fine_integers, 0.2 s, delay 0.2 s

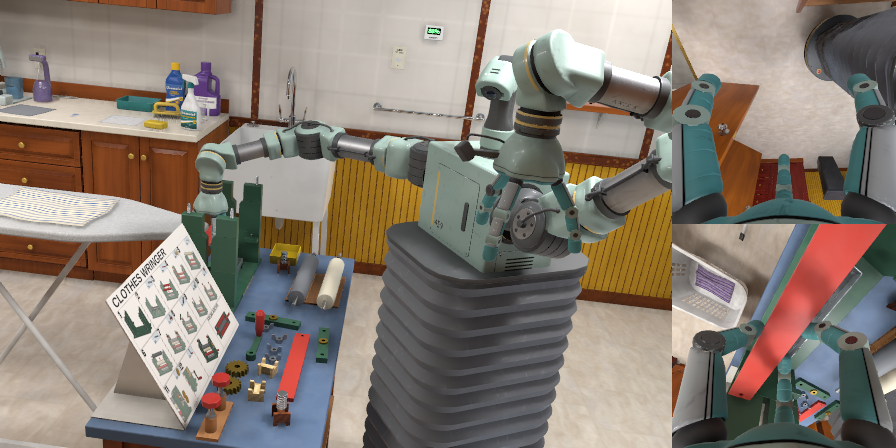R 497 -595 131, 1 -2 -100, -89 45 -2, 46, tips 0 -34 147, 25 16 146, -25 16 146. L 271 408 528, 0 0 -100, 0 -100 0, 142, tips 0 82 147, 71 -41 147, -71 -41 147. Base. Camera 848 1089 840, -38 -86 -35, -93 37 9
49717,-59457,13054,16458,-26756,326,4586,0,-3366,14718,2484,1551,14596,-2543,1564,14588,27073,40784,52844,31410,1,-29,14210,0,8201,14657,7110,-4105,14652,-7110,-4104,14653,0,0,0

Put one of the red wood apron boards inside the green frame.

49570,-59512,12410,16324,-26800,439,3103,0,-2260,14417,2360,849,14476,-2407,871,14468,27073,40787,52839,31412,1,-28,14210,0,8201,14657,7110,-4105,14652,-7110,-4104,14652,0,-2,1
